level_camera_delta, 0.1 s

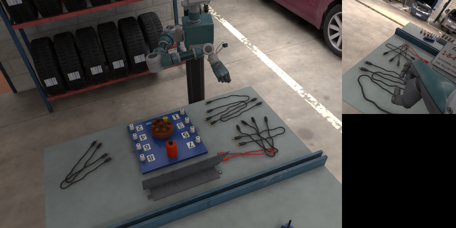R 231 1111 1462, 23 96 13, 41 2 -91, 14, tips 17 26 107, 17 67 108, 6 43 74, -10 40 66, -22 39 60. Base. Camera 1283, -6 68 73, 100 9 0

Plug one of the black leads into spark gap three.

R550527503500496496499t500501500i500499500m500500500r500500499l500500500 B500500500
